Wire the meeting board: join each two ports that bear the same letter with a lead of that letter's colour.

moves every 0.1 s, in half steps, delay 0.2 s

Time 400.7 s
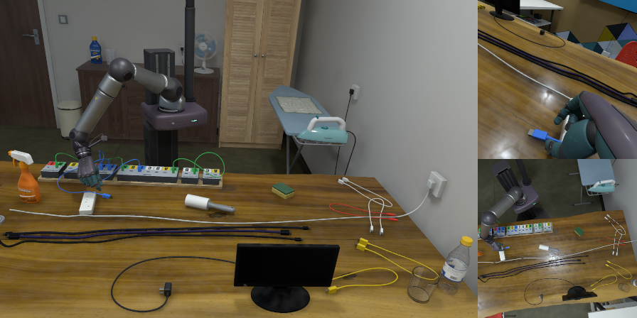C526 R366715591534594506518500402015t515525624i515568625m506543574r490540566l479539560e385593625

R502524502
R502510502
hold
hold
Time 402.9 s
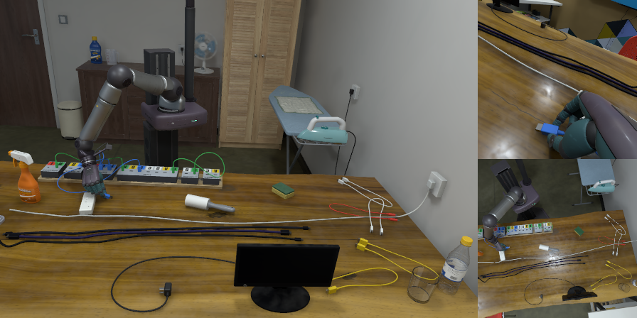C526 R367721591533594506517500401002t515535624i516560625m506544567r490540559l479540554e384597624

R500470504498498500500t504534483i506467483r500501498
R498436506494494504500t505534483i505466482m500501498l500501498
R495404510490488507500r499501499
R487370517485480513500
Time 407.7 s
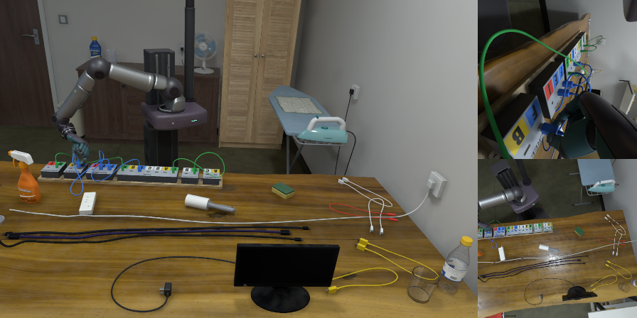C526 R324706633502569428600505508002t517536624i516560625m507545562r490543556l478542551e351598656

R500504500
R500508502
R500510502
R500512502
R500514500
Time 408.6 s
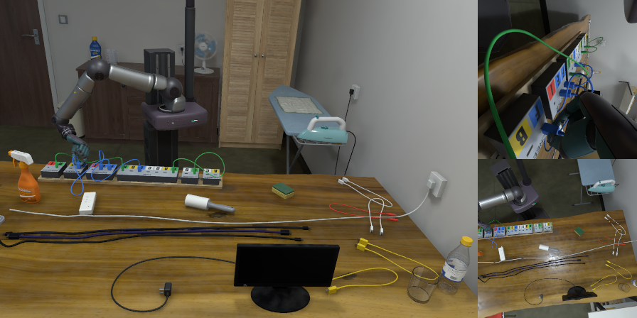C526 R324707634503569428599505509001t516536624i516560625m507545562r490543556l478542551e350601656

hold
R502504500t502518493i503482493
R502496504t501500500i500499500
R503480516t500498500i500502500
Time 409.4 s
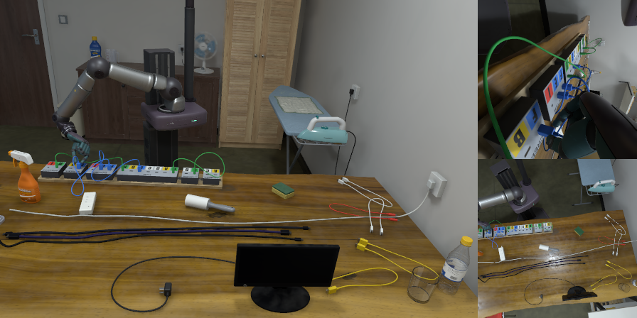C526 R324702638503569428599505509010t516530624i515565625m507545563r490543556l478541551e351596658

R501468526m500499509r500497504l501498504
R502492506500498500500i500499500r500497504l500499504
Rm500500502r500499504l501499504
Rm500501502r500501503
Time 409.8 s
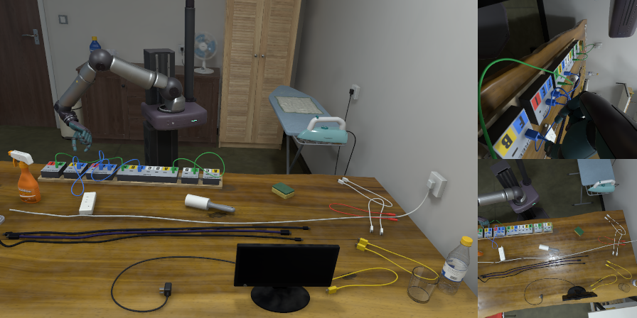C526 R324694645503569428599505510018t515523624i515571625m507543573r490540562l479539557e353590660

Rr500500502
Rr500500502l500500501
Rt500499500i500501500
Rt499492502i499510502
Rt499479502i499523501
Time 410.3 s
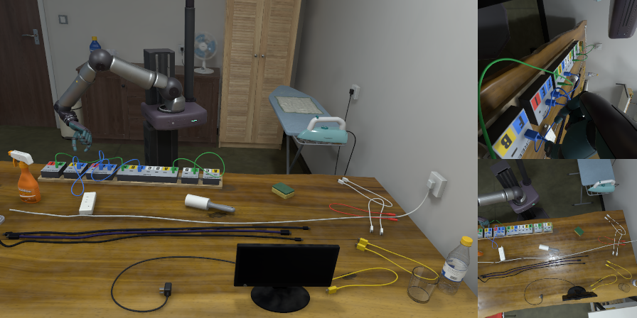C526 R324694645503569428599506510019t515523624i515570626m507544574r490540565l479539559e353590660

Rt500470499i500530498
Rt501473497i501525496
Ri501514497
hold
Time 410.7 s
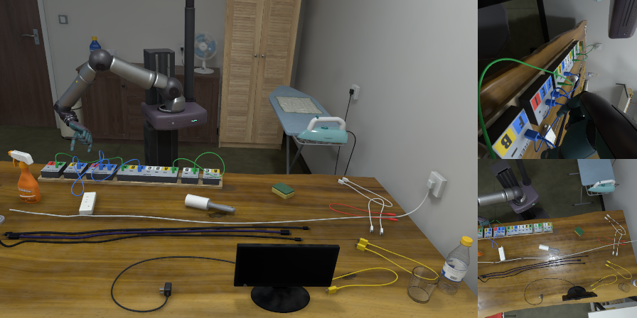C526 R324694645503569428599505510056t515499626i515596626m507544574r490540566l479539560e353590660

hold
hold
hold
R504484498t500515501i500489502
R507468490502502500500t500516501
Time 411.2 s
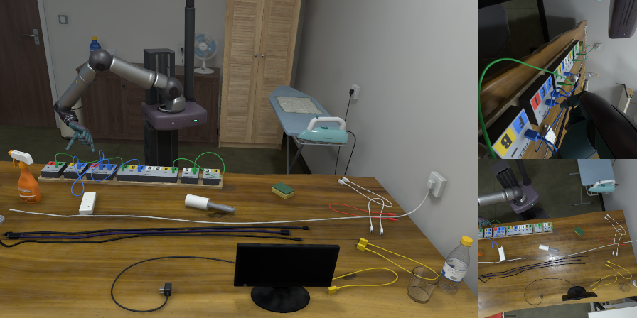C526 R324694645503569428599505510072t515488623i515606624m507544574r490540566l479539560e353590660

R526448459506506504500t500514499i500486500e543442484
R546444421512512505500t500509493i500489492
R568456388514518507500t501511486i500489488
R583478373516524507500t501510485i501489484
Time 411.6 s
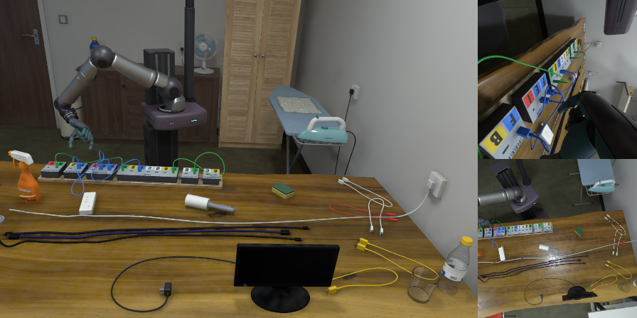C526 R327687639500571430600507507045t515506623i515588624m507544574r490540566l479539560e359582658

R602496376514526505500t501510488i501490489
R618504390512528503500t500512494i501490494
R635508409510530499500t501513498i501490499
R644508424508530498500t500506500i500497500e589450485
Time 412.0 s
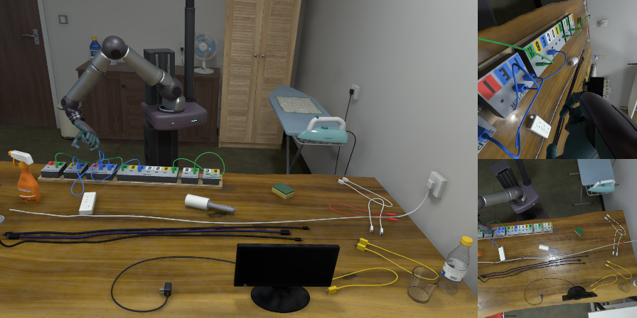C526 R343685617487577438599510492025t517519607i516575608m507544574r490540566l479539560e376571648

R651508436508530496500t500500499i500498499m500500499r500500499l500500499e584454494
R651508442506530494500t500496500i501495500m499500500r500499500l500501500
R653508448503530490500t501500500i500497500r500500501
R654508452503530488500t500501499i501494498m500500499r500500499l500500499
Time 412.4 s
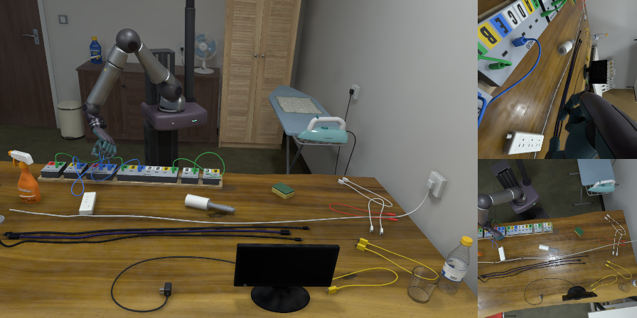C526 R369687604478581445596509474017t517525606i517569608m506544574r490540565l478539559e392563645

R656506456503528486500t500504500i500498500m500500501r500501500l501500500
R656506458501528486500i500499500
R656506460501530484500t500503500i500497500m500500499r499500500
R654508462501530480500t500502500i500499500m501500500r500500501
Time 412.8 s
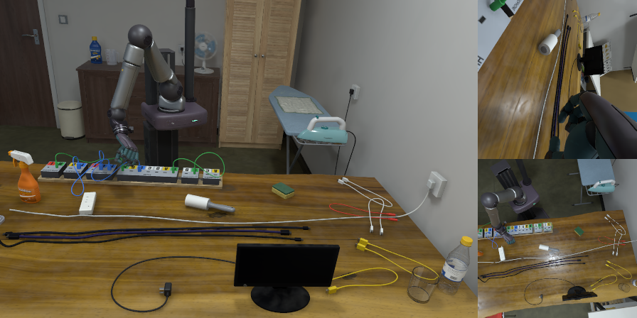C526 R396689596475584451591502458012t517527606i518565608m506544574r490541566l479539559e404559644

R652508464503530478500t500502499i500497499m500500499r500499500
R650508466503528478500t500501500i500501500m500500501
R650506468503528478500
R652506468503528476500
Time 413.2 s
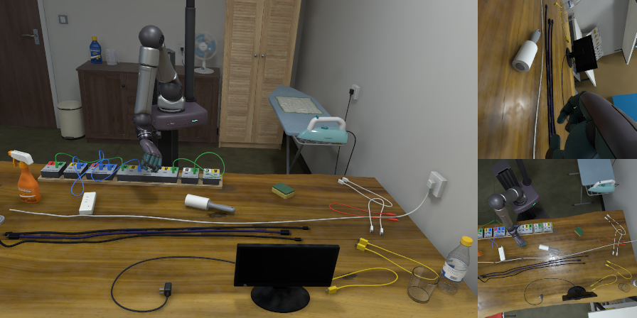C526 R427691588478588458580492440009t517530606i518564607m506543574r490540566l479539559e417560641

R653506470503528474500
R655506470504528472500
R653506472504528472500
R653508472506530470500
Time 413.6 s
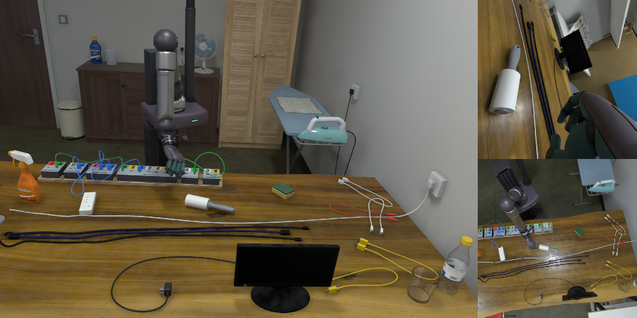C526 R451692584484591463568483429009t517530606i518564607m506544574r490540566l479539559e432562638

R655508474506530468500
R655510476508530468500
R655510480510528465500
R653510482510528465500
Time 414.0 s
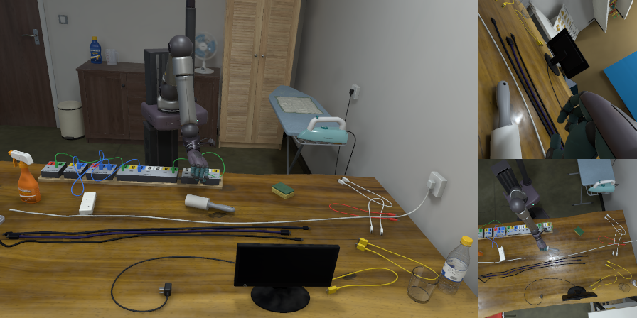C526 R482694578497595470548475416009t517530606i518564607m506544574r490540566l479539559e448567637

R651512486512528465500e568542496
R652512488514528465500
R652516494518528465500
R650516500518528465500
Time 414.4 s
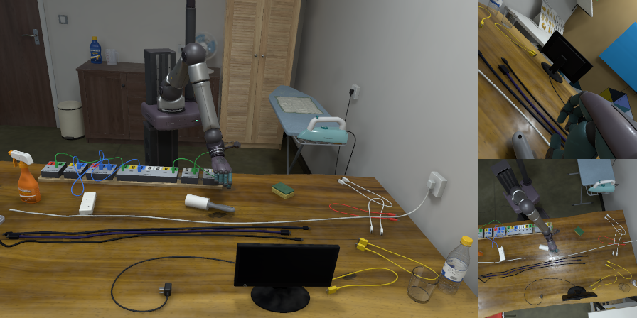C526 R507696576511596476530474408009t517530606i518564607m506544574r490540566l479539559e460574636

R629516507516526469500
R601512509515520475500
R556506507509512485500
R524502503504506492500
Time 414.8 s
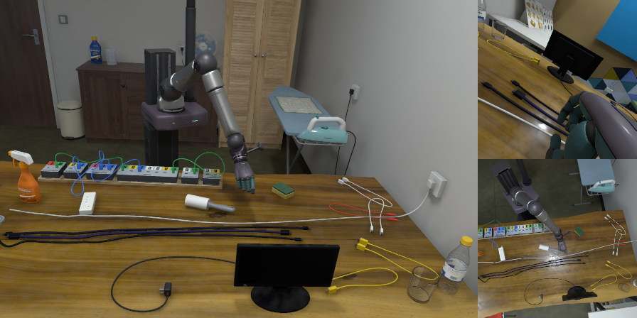C526 R532700577526595483510480403009t517530606i518564607m506544574r490540566l479539559e472583638

hold
hold
hold
hold
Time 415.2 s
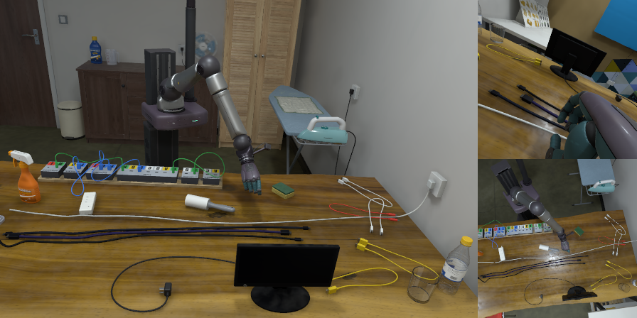C526 R535700577529594484507481402009t517530606i518564607m506544574r490540566l479539559e473584638

hold
R494498500
R492498500
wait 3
B501501500
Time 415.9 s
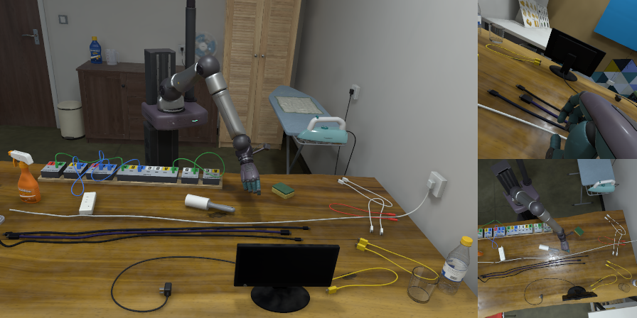C526 R535700577529594484507481402009t517530606i518564607m506544574r490540566l479539559e473584637

B503505500
B508511500
B514519500
B520526499
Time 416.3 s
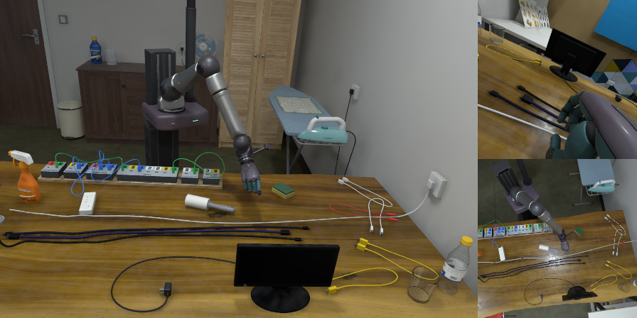C526 R536700577529594484507481402009t517530606i518564607m506544574r490540566l479539559e475584637

B524533499
R500498502 B529539499
B533545500
B536549500
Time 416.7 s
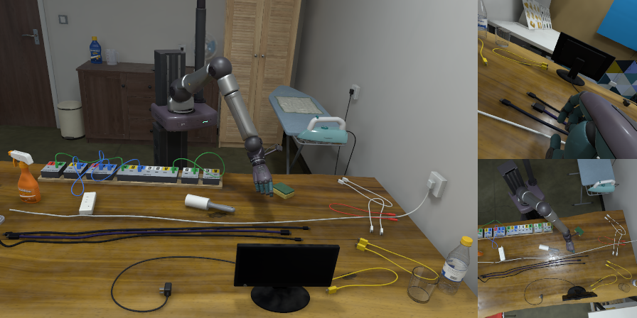C526 R553700575529594484507481402009t517530606i518564607m506544574r490540566l479539559e491584636

B539553499
B541555499
B542557499
B542558499
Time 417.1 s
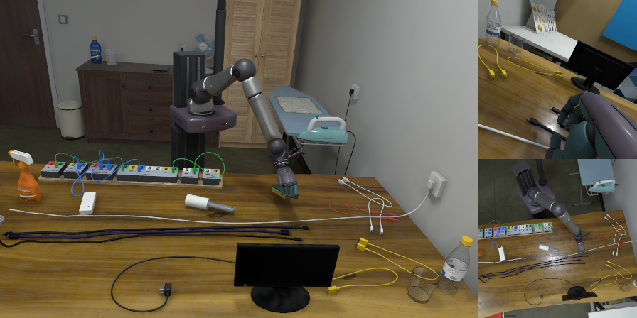C526 R580700572529594484507481402009t517530606i518564607m506544574r490540566l479539559e518584633

B542558499
B541556499
B540553499
B537550499
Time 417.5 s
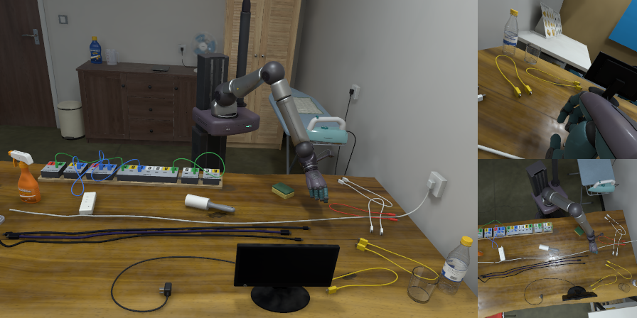C526 R610700569529594484506481402009t517530606i518564607m506544574r490540566l479539559e548584630

B534546500
B530541500
B526535500
B521528499
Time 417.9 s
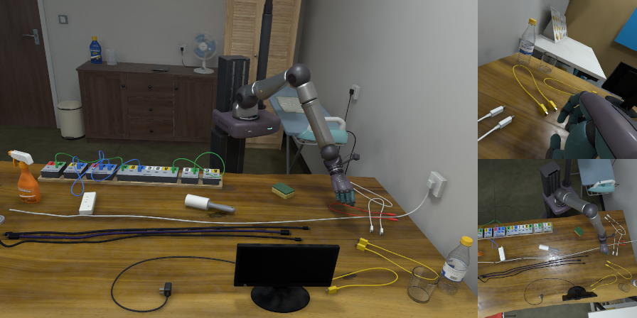C526 R636700566529594484506481402009t517530606i518564607m506544574r490540566l479539559e572584628

B516521499
B510514500
B504507500
hold
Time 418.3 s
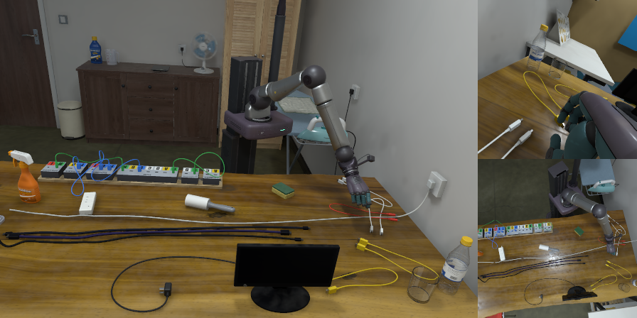C526 R646700565529594484506481402009t517530606i518564607m506544574r490540566l479539559e584584626

hold
hold
hold
hold
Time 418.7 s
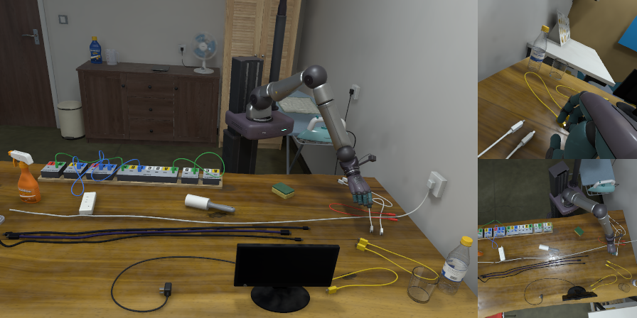C526 R646700565529594484506481402009t517530606i518564607m506544574r490540566l479539559e585584626

hold
hold
R545510524507508490500
R595524549515518479500
R628542577523524473500
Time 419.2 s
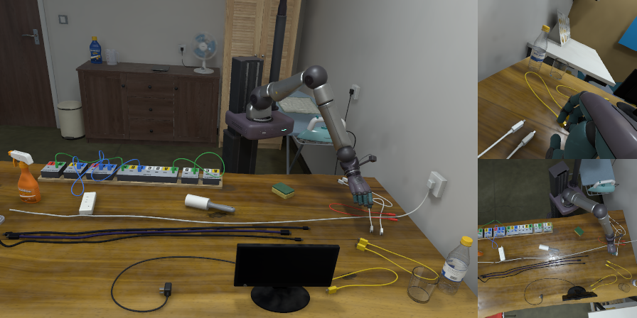C526 R646700565529594484506482402009t517530606i518564607m506544574r490540566l479539559e586585626

R625550587523524475500
R602560581519518479500
R578560564515514483500
R544544536
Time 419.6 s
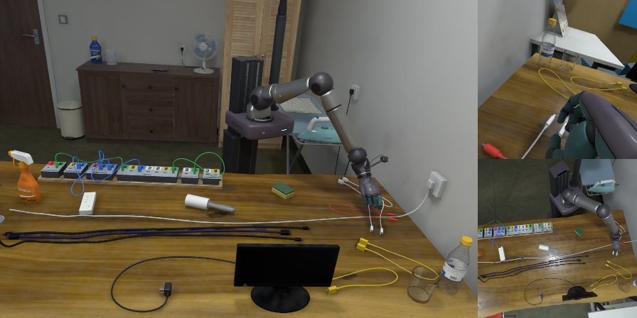C526 R668707578541591491491494401009t517530606i518564607m506544574r490540566l479539559e596595630

R517520515
R502504504
hold
hold
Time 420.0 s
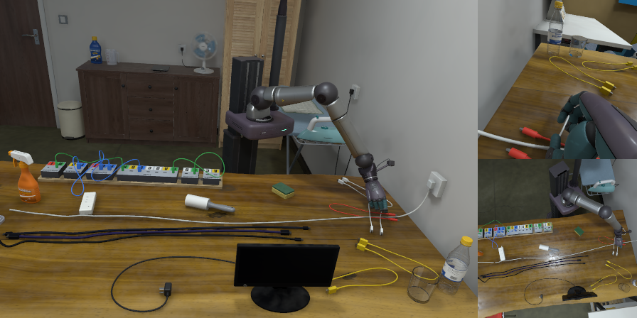C526 R676715584546589493486500401009t517530606i518564607m506544574r490540566l479539559e600602631

R526514497
R550532493500502498500
R548550495500504498500
R526556499500504498500
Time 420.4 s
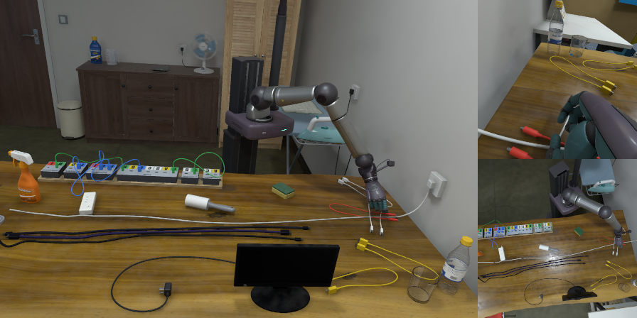C526 R678716584546589493486500401009t517530606i518564607m506544574r490540566l479539559e602606631

R504548500
R500538500
R504522500
R512510499
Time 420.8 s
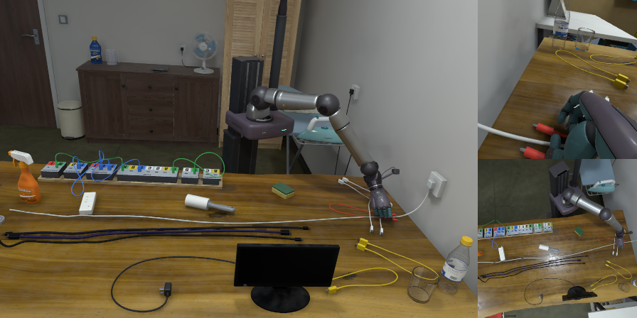C526 R684725584546588493484500401009t517530606i518564607m506544574r490540566l479539559e605616632

R516502499
R516502499
R510502499
R504502500t501499500
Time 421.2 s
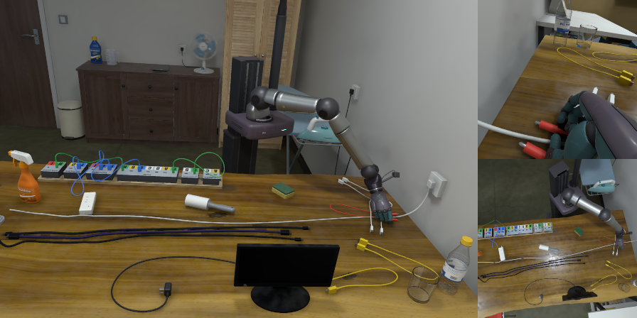C526 R686727583546588493484500401009t517530606i518564607m506544574r490540566l479539559e605619632

hold
Rt500499501
hold
Rt499505501i500496501
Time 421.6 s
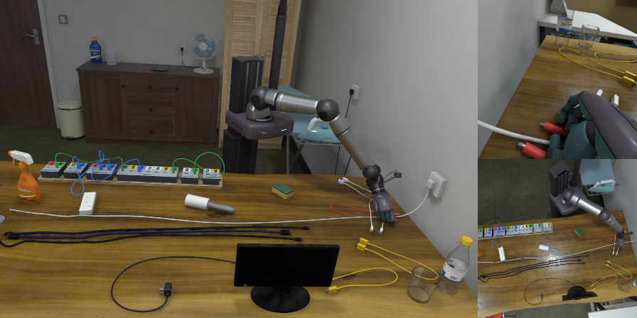C526 R687728583546588493484500401010t518529606i518564607m506544574r490540566l479539559e606620632

hold
Rt500505499i501495500
Ri501494499
Ri501494500
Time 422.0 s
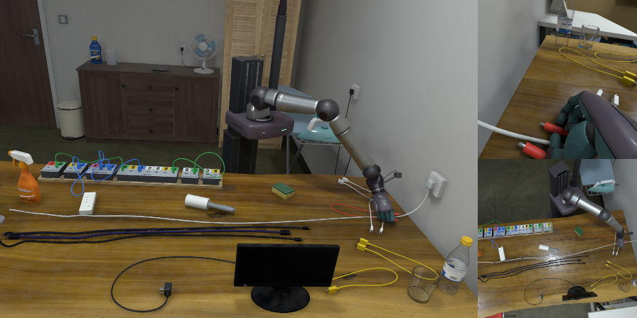C526 R687728583546588493484500401004t517533607i518561608m506543574r490540566l479539559e606620632

Rt500501500i499500500
Rt500500499i500498499
Rt500504498i501495497m500500498r500501498l500500498
Rt500506497i501492496m500500497r500500497
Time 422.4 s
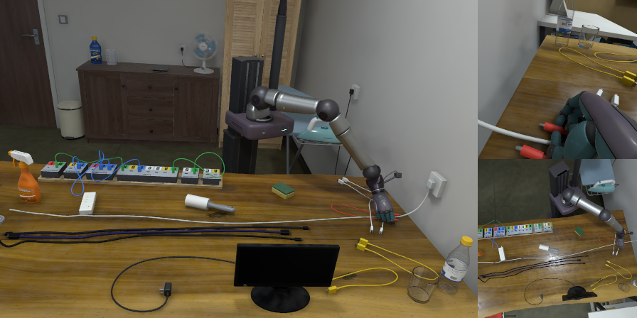C526 R687728583546588493484500401002t518534606i518558608m506544574r490540566l479539559e606620632

Rm500500497l500500497
Rm500500497r500500497
Rm500500497r500500497l501501498
Rm500500497r500500497l501501498
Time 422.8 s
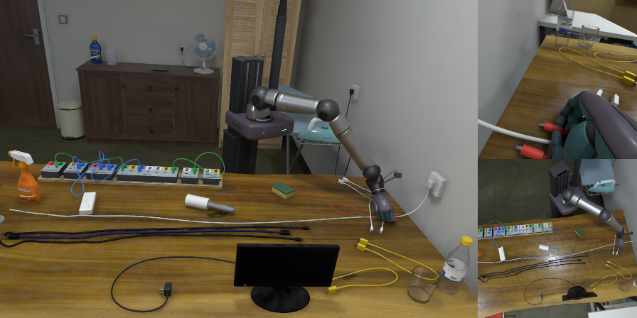C526 R687728583546588493484500401000t517535606i519556607m506544571r490540563l479539557e606620632

Ri501494497m500500497r500500497l500501498
hold
Rm500500497r500501497l500500498
hold
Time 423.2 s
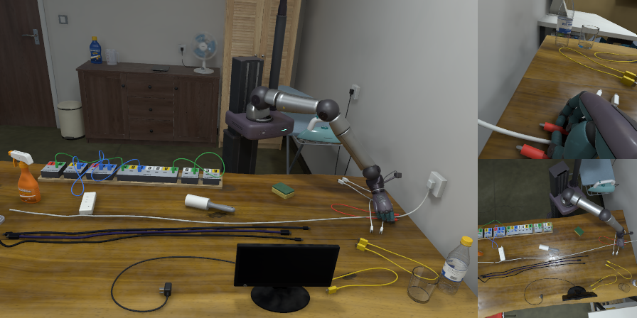C526 R687728583546588493484500401000t517535606i519556607m507544567r490540560l479541554e606620632

R498496500t501507497i502492497m500500497l500501498
R498486502t501511494i502489494m500501498r499501499
R496470504t501512494i502488493
R492440508498500502500t502513494i502488493m500501499r500501499
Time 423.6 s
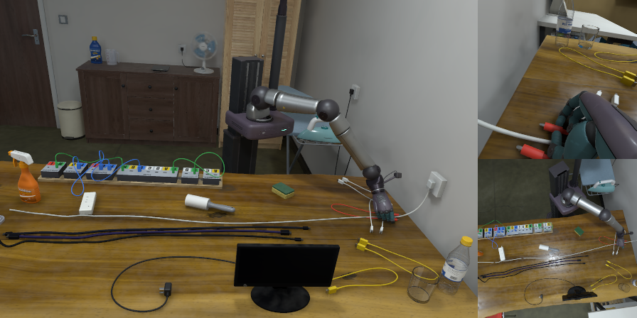C526 R687728583546588493484500401000t518535606i519556608m507544564r490541557l478541552e606620632

R489410513r500501499l500500499
R483382521496500504500
R479368525496500506500
R478362529494500508500
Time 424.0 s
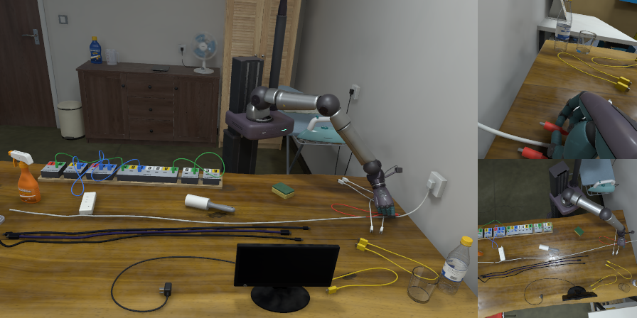C526 R686714585545589491484499401000t518535606i519556608m507545563r490542556l478542551e603607632

R478360529494500508500
R476360531494500508500
R476360531496500508500
R476362533496500508500
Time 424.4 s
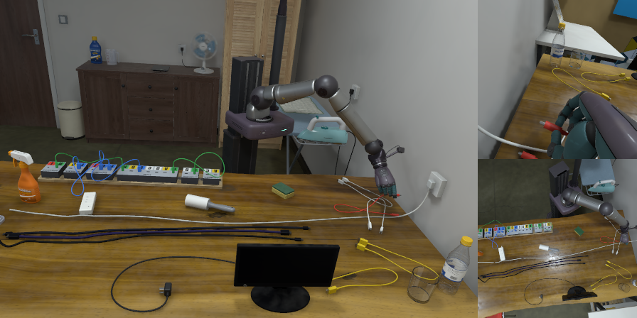C526 R682693589542590489484495401000t518535606i519556608m507545563r490542556l478542551e597588636

R476362531497500510500
R476362533495500510500
R476360533495500510500
R474362533494500508500
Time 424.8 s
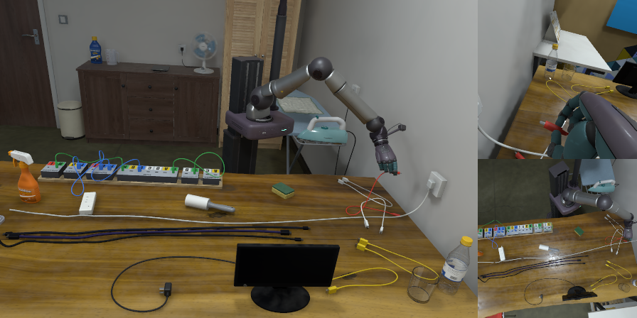C526 R678669595537592486484492402000t518535606i519556608m507545563r490542556l478542551e588572641

R474362533496500508500
R474362531496500508500
R474362531497500510500
R472362532495500510500
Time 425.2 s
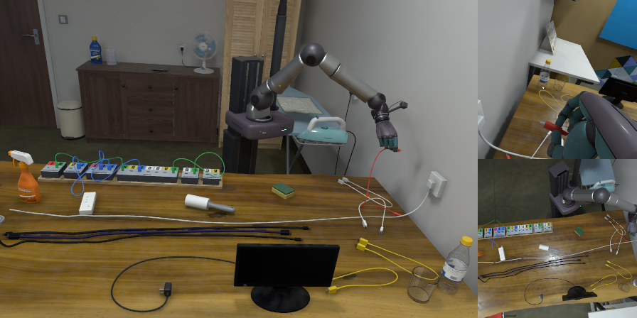C526 R674645601532593483485488402000t518535606i519556608m507545563r490542556l478542551e579560647

R470362530495500510500
R463362524495500512500
R459364520495500512500
R453366513493500514500
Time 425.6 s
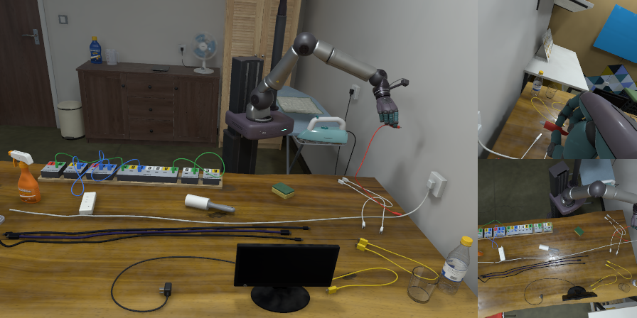C526 R669620606526595480486484402000t518535606i519556608m507545563r490542556l478542551e571553654

R446368509493500516500
R440370501491500519500
R434374494491502521500
R427380484491502523500
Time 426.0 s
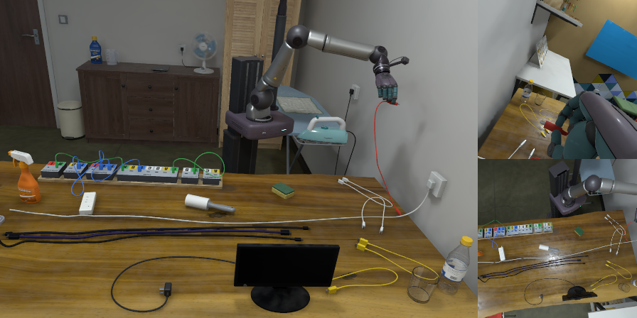C526 R661597608517596477488478403000t518535606i519556608m507545563r490542556l478542551e563548660

R421388476491500525500
R420404470491500525500
R426420470493500522500
R443444475495500516500
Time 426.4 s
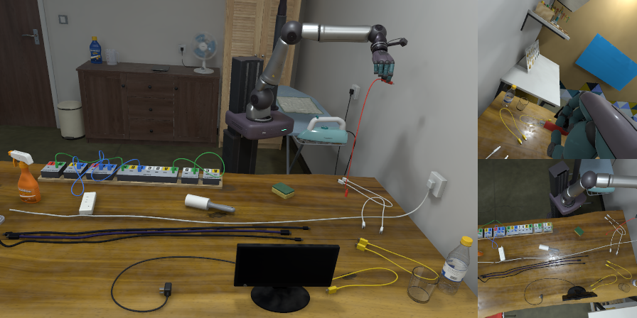C526 R648576605504596471491472404000t518535606i519556608m507545563r490542556l478542551e558545663

R459464482497500510500
R477482489
hold
hold
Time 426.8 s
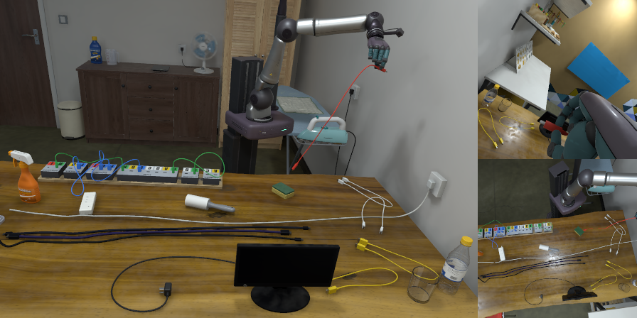C526 R638567600495595469494468405000t518535606i519556608m507545563r490542556l478542551e555544665

hold
R494498502
hold
Rt500512493i503487492r500501500
